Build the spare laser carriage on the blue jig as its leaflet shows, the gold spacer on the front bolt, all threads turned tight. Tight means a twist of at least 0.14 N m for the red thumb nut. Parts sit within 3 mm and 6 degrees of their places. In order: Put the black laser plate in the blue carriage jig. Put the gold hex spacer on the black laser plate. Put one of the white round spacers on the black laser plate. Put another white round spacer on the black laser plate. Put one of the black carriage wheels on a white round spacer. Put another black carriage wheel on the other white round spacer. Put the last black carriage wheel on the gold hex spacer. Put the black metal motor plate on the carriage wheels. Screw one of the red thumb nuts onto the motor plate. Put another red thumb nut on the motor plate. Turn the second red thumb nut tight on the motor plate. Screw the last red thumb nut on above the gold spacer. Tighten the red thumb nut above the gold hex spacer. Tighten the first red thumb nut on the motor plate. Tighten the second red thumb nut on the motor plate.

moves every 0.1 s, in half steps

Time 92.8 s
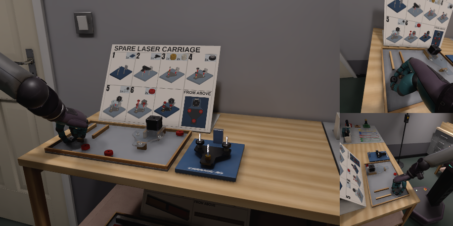C519 R420592462475592529575500566009t515530624i515564625m507544571r490540563l479539557e360482397

Rm500500497l500500498
Rm500500497r500501498l500501498
hold
R499492497
R499486497e510480492
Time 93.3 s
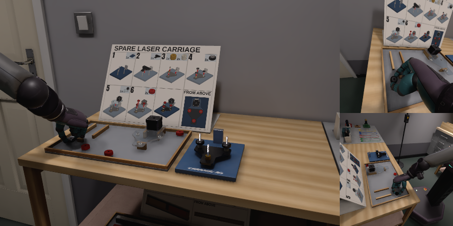C519 R420591462475592529575500566009t515530624i515565625m507544567r490541560l479541554e360482397

R502470497e516464484
R502458497
R501452498
R499458497
R499472497
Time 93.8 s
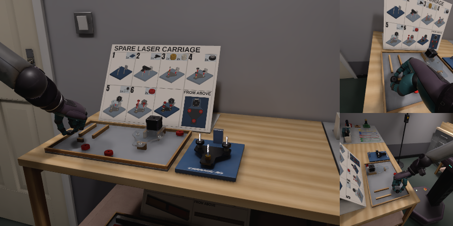C519 R420584462475592529575500566009t515530624i515565625m507544567r490541560l479541554e364474394

hold
hold
hold
hold
R516480491500502500500
R534462482498506499500
